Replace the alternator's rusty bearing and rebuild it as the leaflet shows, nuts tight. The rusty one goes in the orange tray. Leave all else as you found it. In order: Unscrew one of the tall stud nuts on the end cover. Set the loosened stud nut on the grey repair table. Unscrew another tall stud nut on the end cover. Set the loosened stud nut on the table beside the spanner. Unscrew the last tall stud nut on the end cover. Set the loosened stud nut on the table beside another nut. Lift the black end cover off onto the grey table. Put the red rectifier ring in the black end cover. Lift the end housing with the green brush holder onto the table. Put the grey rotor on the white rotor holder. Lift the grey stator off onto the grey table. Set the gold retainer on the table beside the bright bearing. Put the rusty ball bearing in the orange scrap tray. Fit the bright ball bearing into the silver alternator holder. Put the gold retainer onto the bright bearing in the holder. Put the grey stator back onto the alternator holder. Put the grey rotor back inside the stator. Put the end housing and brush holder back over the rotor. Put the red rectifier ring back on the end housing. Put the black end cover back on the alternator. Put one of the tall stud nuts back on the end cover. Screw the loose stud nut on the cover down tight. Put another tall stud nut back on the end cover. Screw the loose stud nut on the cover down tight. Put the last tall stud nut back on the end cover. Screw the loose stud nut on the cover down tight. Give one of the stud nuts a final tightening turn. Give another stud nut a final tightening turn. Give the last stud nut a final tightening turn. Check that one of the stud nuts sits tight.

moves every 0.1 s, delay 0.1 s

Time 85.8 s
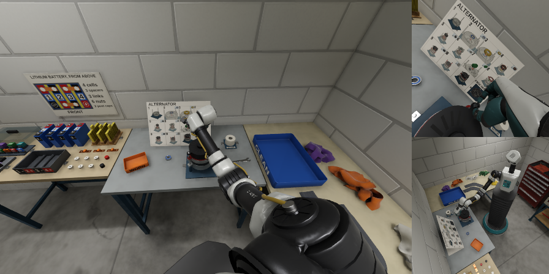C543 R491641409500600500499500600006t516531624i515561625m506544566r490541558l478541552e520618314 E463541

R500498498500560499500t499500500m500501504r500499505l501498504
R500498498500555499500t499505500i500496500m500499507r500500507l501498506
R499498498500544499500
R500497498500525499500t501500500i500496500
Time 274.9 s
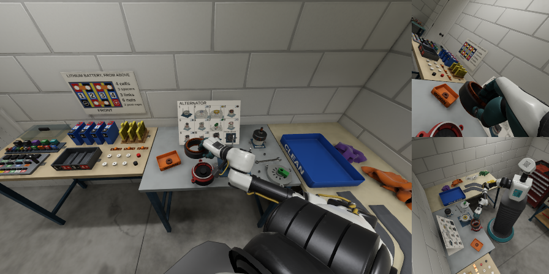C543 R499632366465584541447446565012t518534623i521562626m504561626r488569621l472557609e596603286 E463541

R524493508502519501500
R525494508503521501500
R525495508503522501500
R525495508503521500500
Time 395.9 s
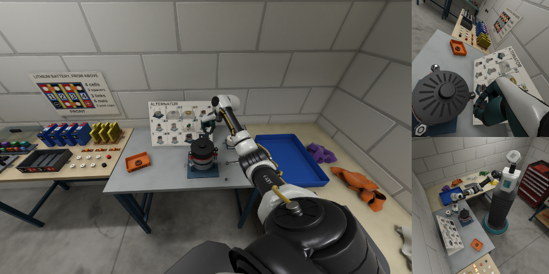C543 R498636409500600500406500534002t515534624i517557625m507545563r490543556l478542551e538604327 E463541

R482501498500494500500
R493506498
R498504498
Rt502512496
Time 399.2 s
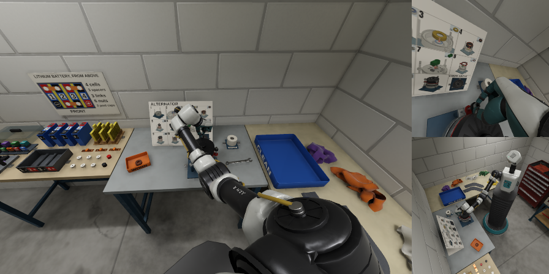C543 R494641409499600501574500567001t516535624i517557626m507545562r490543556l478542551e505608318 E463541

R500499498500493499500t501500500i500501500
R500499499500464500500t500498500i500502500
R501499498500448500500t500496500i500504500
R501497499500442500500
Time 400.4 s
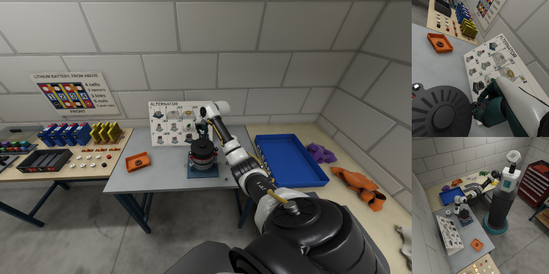C543 R493641409501600500413501550005t515532624i516562625m506543572r490540565l479539559e535609323 E463541

R499496498500482501500t500505500i500495500
R499496498500507501500t500501500i500499500
R500497498500529500500t500506498i501495498m500500499r500500499l500500499
R501498498500543500500t501512496i502490496m500500497r500500497l500500498
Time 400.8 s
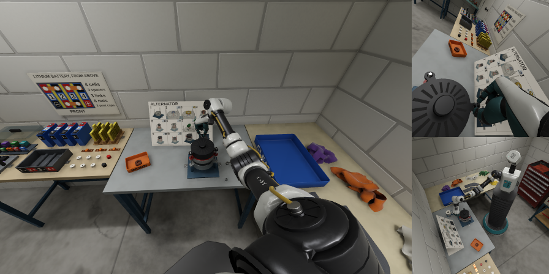C543 R493641409500600500413500550002t515534625i516560626m506543574r490540566l479539559e535609323 E463541

R500498498500551500500t502515495i502486495l501500497
R500498498501555500500t502513495m500500497r500500497
R500498498501557500500m500500497r500500497l501501497
R500498499500558500500t502513496m500500497r500500497
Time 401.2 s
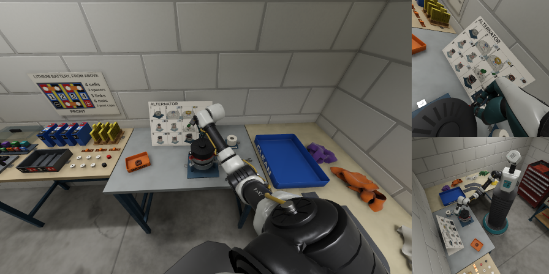C543 R494641409500600500470500595000t515536624i516559625m506544571r490540562l479539556e529618315 E463541

R500498499500559500500m500500497r500500497l500500498
R500497498500561500500m500500497r500500497l500500498
R500498498500559499500
R500498498500554499500m500500497r500501497l500501498
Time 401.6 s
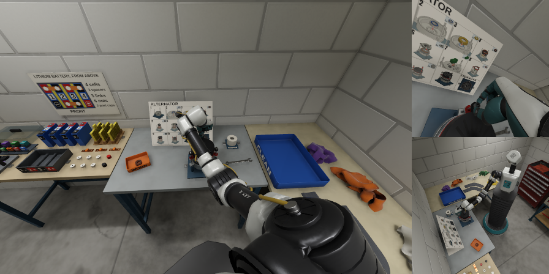C543 R494641409499600500550500587001t515535624i516558625m506544567r490540559l479540553e511615315 E463541

R500497498500549499500t502513496i502489496r500501498
R501497498500522499500t501506498i501495498m500500499r500500499
R501497498500486499500t500499500i500501500m500500502r500499501l500499501
R501498499500459500500t500497500i499503500m500500502
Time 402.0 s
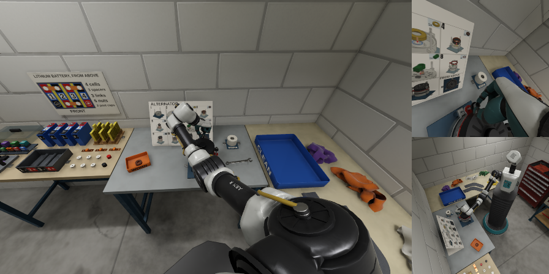C543 R494641408500600500574500568002t515534624i516559625m506544566r490540557l478540552e505609317 E463541

R501498499500447500500r500500501
R500498499500442500500i500502500
R499498499501440500500i500501500
R498498499501440501500t500499500m500500501r500500502l501500502
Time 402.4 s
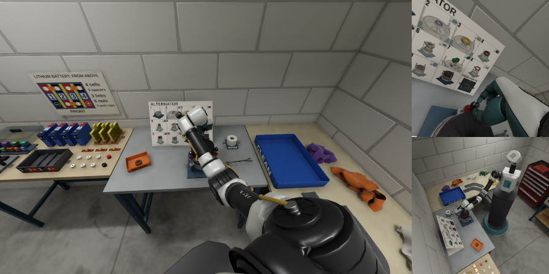C543 R494641409501600500505500600006t515532624i516561625m506544567r490540558l478539553e520619314 E463541

R498498499500441501500m500500502l500500503
R498497499500442500500m500500502r500500503l500500502
R499497499500444501500i500501500m500499503r500501503l500500502
R499497498500447501500t500504500i500498500m500500505r500500505l501500504
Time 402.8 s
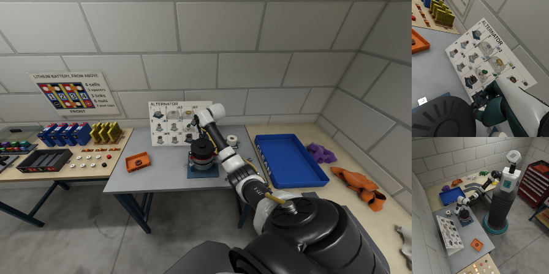C543 R493641409501600500432501574006t515531624i516562625m506544570r491540562l478539556e534614319 E463541

R499497498500454501500t500505500i500496500
R498497498500464501500t500505500
R499497498500487501500i500501500
R500497498500511501500t500505498i501496499
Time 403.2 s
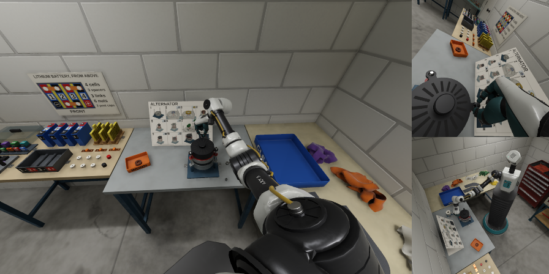C543 R493641409500600501406500535003t515534625i516560625m506544574r491540566l479539559e534605326 E463541

R501498498500532500500t501511496i502491497m500500497r499500498l500500498
R500498498500545500500t501515494i502486495r500500497
R500498498500552500500t502513495m500500497r500500497l501500497
R500498498500555501500m500500497r500500497
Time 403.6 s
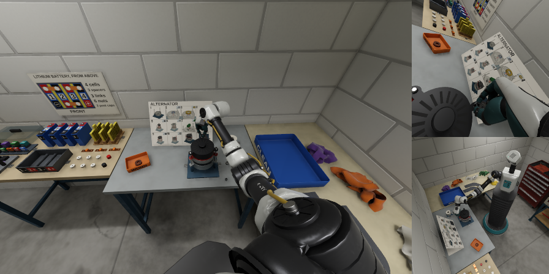C543 R493641409500600500438500579000t515536624i516559625m506544571r490540563l479539557e534615318 E463541

R500497499501558500500m500500497r500500497l501500498
R500497499501559500500t501513496m500500497r500500497l500500498
R500497498500560500500m500500497r500500497l500500498
R500497498500560500500
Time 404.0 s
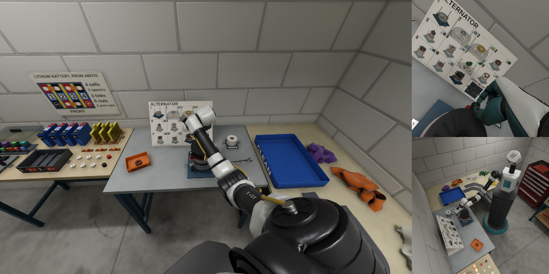C543 R494641409499600500514500599001t515536624i516559625m507544567r491540560l479539554e519619313 E463541

R500498498500559499500m500500497r500501497l500501498
R500497498500553499500
R501497498500546499500t501511497i502490497m500500498
R501497498500515499500t500504499i500496499m500500501r500500501l500499500
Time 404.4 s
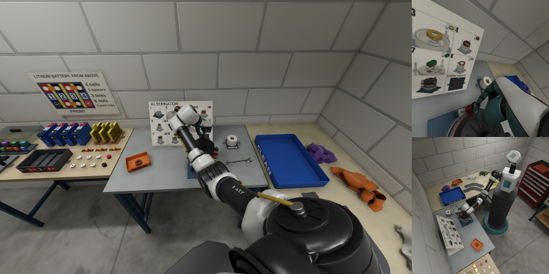C543 R494641408500600500578500563001t515535624i516558625m507544565r491541557l479540552e504607318 E463541

R501497499500480499500t500499500i500501500l500499501
R501498499500456500500t500498500i499503500r500499501
R501498499500446500500
R500498499500441500500i500501500
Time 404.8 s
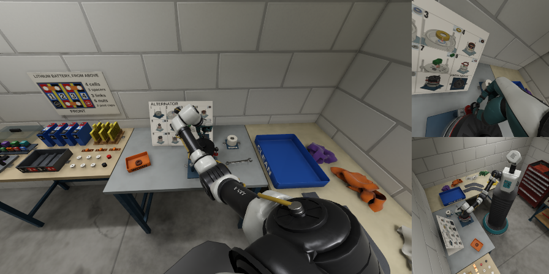C543 R494641409500600500542500591005t515532625i516561625m507544566r491540558l479539553e512616314 E463541

R499498499501439500500
R498498499501439500500
R498497499500440501500t500499500m500500501r500500501l500500501
R498497499500442501500
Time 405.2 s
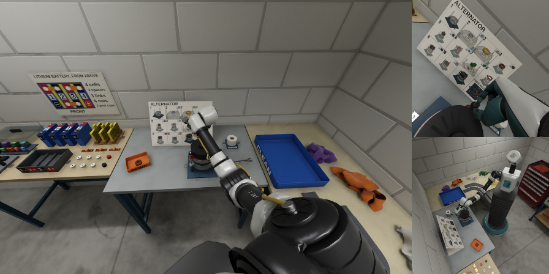C543 R494641409501600500462501592005t515532624i516561625m507544566r491540559l478539553e530618316 E463541

R498496499500444501500
R498497498500448501500
R498497498500456501500
R499497498500465501500
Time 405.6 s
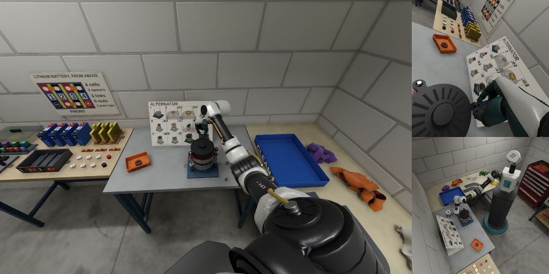C543 R493641409501600500411501545006t515532624i516561625m507544567r491540559l478539554e534608324 E463541

R499497498500480501500
Ri500501500m500500502r500500502l501500502
Rm500501503l500500503
Rt500499500m499501504l500500503
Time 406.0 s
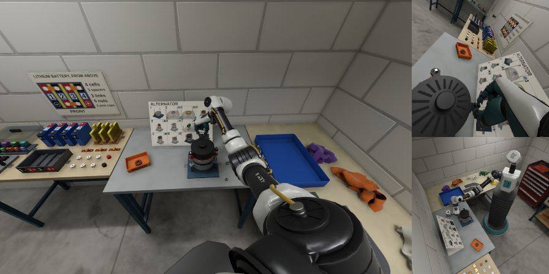C543 R493641409500600500404500528006t515532624i516562625m507544568r491540561l479539556e533603327 E463541

Rm500500502r500500502l500500503
Rt500505500i500496500m500499505r499500505l501500503
hold
R499497498500501500500t500505500
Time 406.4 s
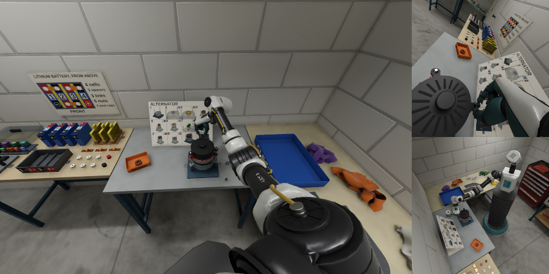C543 R493641409500600500404500529003t515534625i516560625m507544574r490540565l479539559e532603327 E463541

Rt500502500i500499500
R500498498501507500500t501507497i501495498m500500499r500501499l500500499
R500498498501518500500t502512495i502489496m500500497r500500497l500500497
R500498498500531500500t502515494i502487495
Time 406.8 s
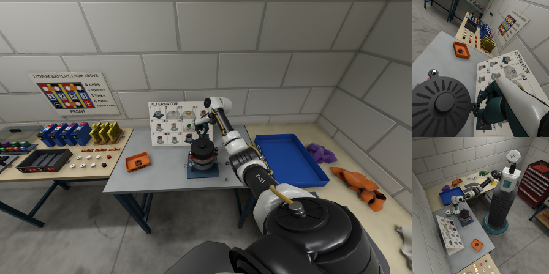C543 R493641409500600501408500539001t515535624i516559625m507544573r490540565l479539559e534607325 E463541

R500498498500542501500t502514496m500500497r500500497l501500497
R500498498500549501500m500500497r500500497l501501498
R500497498500555500500m500500497l501501498
R500498499500558500500m500500497r500500497l500500498
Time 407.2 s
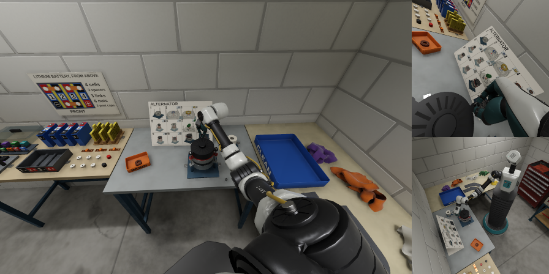C543 R493641409500600500451500587001t515536624i516559625m507544570r490540561l479540555e532617317 E463541

R500498499500559500500
R500498498500560499500m500500497r500501497l500500498
R500498498500560499500
R500498498500559499500m500500497r500501498l500501498
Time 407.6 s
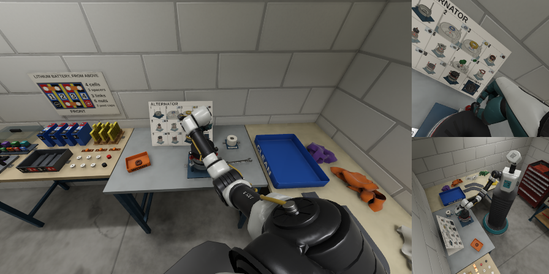C543 R494641409499600500532500595001t515536624i516558625m507544566r490540558l479540553e515617314 E463541

R500498498500554499500
R500497498500549499500t502512496i502489497m500500498r500501499
R501497498500522499500t501506498i501495498m500500499
R501498499500486499500t500499500i500501500m500500501r500500501l500499501
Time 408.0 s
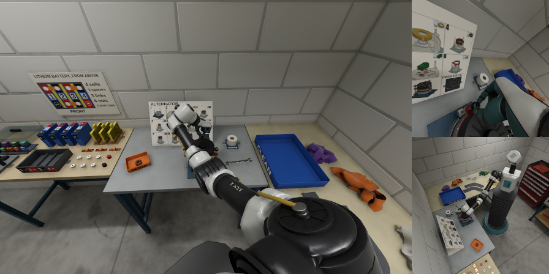C543 R494641408500600501580500560001t515535624i516559625m507544564r490541557l478541552e503606318 E463541

R501498499500460500500t500497500i499503500
R501498498500447500500l500500501
R501498499500442500500
R500498499500439500500i500499500
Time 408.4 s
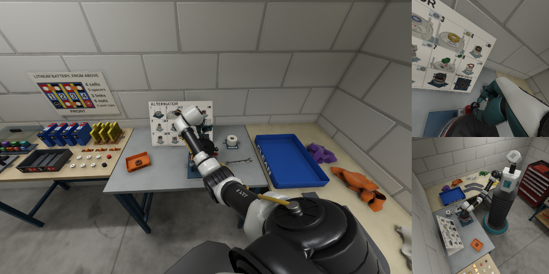C543 R494641409500600500526500596006t515532624i515561625m507544565r490541558l478540553e516618314 E463541

R498497500500440500500t500499500i500499500m500500502r500499501l501500501
R497498499500440500500i500501500m500499505r500500503l501499504
R498498498500442501500i500501500r500500503l501498503
R499497498500444501500t500499500m499500505r500500504l500499503
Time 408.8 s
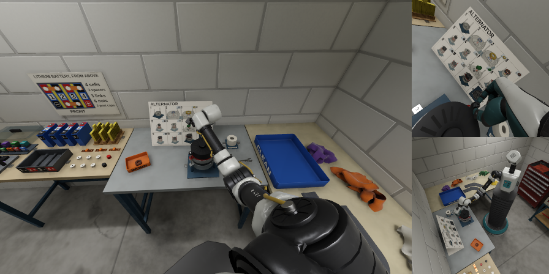C543 R494641409501600500447501585006t515531624i516562625m507543570r490541561l479539556e532616317 E463541

R499496499500447501500t500504500i500498500m499500505r500500505l500500504
R498497499500454501500t500505500i500496500
R498497498500464502500t500505500
R499497498500486501500t500501500i500495500
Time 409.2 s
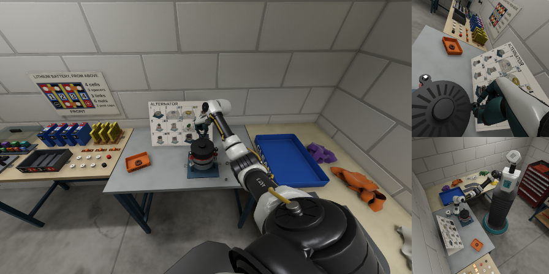C543 R493641409501600500407501537003t515534625i516560626m506543574r490541566l479539560e533606326 E463541

R500497498500511501500t500505498i500497499
R500498498500533500500t501511496i501492497m500500497r500500498l500500498
R501498498500545500500t502517494i502488495r500500497l501500497
R500498498501552500500t502515495m500500497
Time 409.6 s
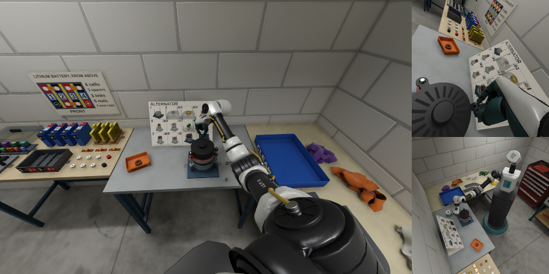C543 R493641409500600500425501566001t515535624i516559625m506544572r490541564l479539558e535612320 E463541

R500498498501555500500i502487495m500500497r500500497l501501497
R500498498501558500500m500500497r500500497
R500497498500559500500m500500497l500500498
R500497498500560500500m500500497r500500497l500500498
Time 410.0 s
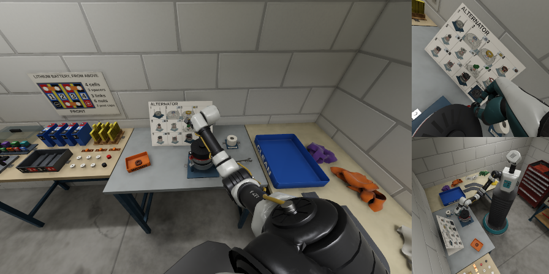C543 R494641409499600500494500600001t515536624i516559625m506544569r491541561l479540555e523619314 E463541

R500498498500560500500
R500497498500558499500m500500497r499501497l500501498
R500497498500554499500
R500497498500546499500t502511497i502490497m500500498l500500499
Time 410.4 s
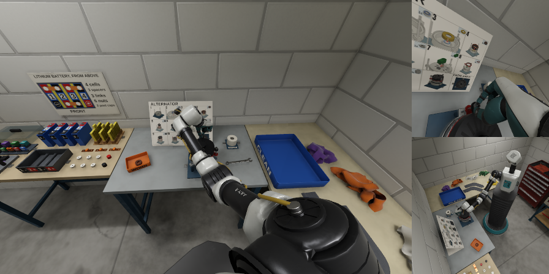C543 R494641409499600500568500574001t515535624i516558625m506544566r490541558l478541553e506611316 E463541

R500497498500514499500t501504499i501496499m500500501r500500501
R501497499500479500500t500499500i500501500r501499501l500499501
R501498499500455500500t500497500i499503500
R501498499500446500500
